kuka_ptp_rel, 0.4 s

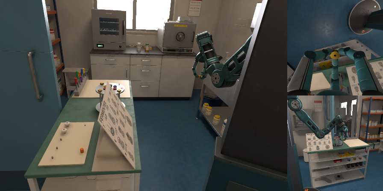R joints -41 30 102 -34 -105 -140, 464 251 302, 0 0 -100, -96 29 0, 20, tips 0 -18 152, 16 9 152, -16 9 152. Torso joints 827. Base. Camera -669 170 655, 84 34 -43, 39 -92 5

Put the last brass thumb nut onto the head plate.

PTP_REL {A1 -0.07, A2 -0.01, A3 0.03, A4 -0.04, A5 -0.03, A6 0.04}
GRIP(5.8)
SET_base({forward 130.1, left 16.5, turn_left 14.98})
